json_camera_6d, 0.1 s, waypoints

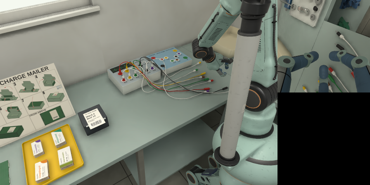R 467 -123 1073, 71 34 62, -61 73 30, 23, tips 0 -20 146, 17 10 147, -17 10 146. Base. Camera 785, -6 -75 -65
{"arm": {"position": [0.467, -0.123, 1.073], "rotation": [0.349, 0.592, -0.726, -0.613, 0.730, 0.301], "gripper": 0.023, "thumb": [0.000, -0.020, 0.146], "index": [0.017, 0.010, 0.147], "middle": [-0.017, 0.010, 0.146]}, "base": [0.000, 0.000, 0.000]}

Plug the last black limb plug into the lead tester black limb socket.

{"arm": {"position": [0.468, -0.109, 1.072], "rotation": [0.345, 0.595, -0.726, -0.616, 0.727, 0.303], "gripper": 0.024, "thumb": [0.000, -0.019, 0.147], "index": [0.017, 0.010, 0.146], "middle": [-0.017, 0.010, 0.147]}, "base": [0.000, 0.000, 0.000]}
